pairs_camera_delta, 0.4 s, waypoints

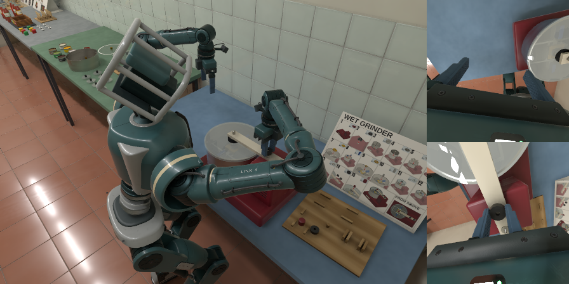R 195 29 1020, 4 77 64, 80 -41 44, 29. L -23 -247 1215, 3 76 65, 31 61 -73, 110. Base. Camera 952, -4 -76 -65

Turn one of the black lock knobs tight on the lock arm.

R: position x=+0 y=+1 z=-1 rotation rx=+2.5 ry=+39.1 rz=+33.5 grip=-27 | L: position x=+0 y=+0 z=+0
